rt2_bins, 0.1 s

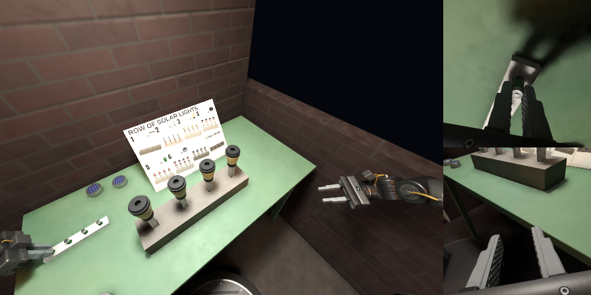R 426 -398 98, 7 95 -32, 100 -4 8, 35. L 273 582 39, 22 -21 -95, 69 72 0, 13. Base. Camera 131 -1 661, 70 -1 -71, -2 -100 0

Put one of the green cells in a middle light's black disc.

0 128 128 128 128 128 128 174 135 117 138 126 130 121 255 128 128 128
